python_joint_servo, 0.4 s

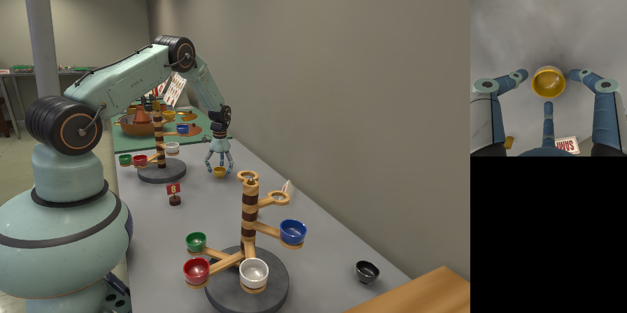R joints -32 57 78 -5 40 37, 494 318 49, 0 0 -100, 100 -2 0, 74, tips 0 -45 146, 39 23 147, -39 22 147. Torso joints 301. Base. Camera 73 -714 595, 40 83 -40, 91 -42 2
arm.servo_j([-0.551, 0.996, 1.353, -0.090, 0.703, 0.642])
arm.gripper.move(0.074)
arm.move_thumb(0.000, -0.045, 0.146)
arm.move_index(0.039, 0.023, 0.147)
arm.move_middle(-0.039, 0.022, 0.147)
torso.move(0.301)
base.move(0.000, 0.000, 0.000)

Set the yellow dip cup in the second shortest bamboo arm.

arm.servo_j([-0.549, 1.024, 1.341, -0.086, 0.685, 0.636])
arm.move_index(0.038, 0.023, 0.147)
arm.move_middle(-0.040, 0.023, 0.146)
